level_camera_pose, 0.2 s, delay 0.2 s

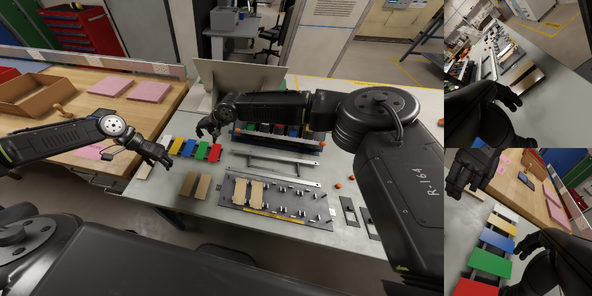R -58 446 398, 1 100 0, -85 1 52, 49, tips 13 8 105, 20 70 106, 5 70 105, -8 34 55, -18 33 50. L -232 486 293, 0 100 0, -99 0 15, 49, tips 13 -9 104, 20 -70 105, 5 -71 106, -8 -34 56, -18 -32 50. Base. Camera 1426, 0 79 61, 100 0 0
R486611350501600500415501552049t500500500i500500500m500500500r500500500l500500500 L442621323500600500401500515049t500500500i500500500m500500500r500500500l500500500 B500500500

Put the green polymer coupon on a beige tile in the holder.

R477623351500600500402500522050 L424625328500600500401500514050r500500499
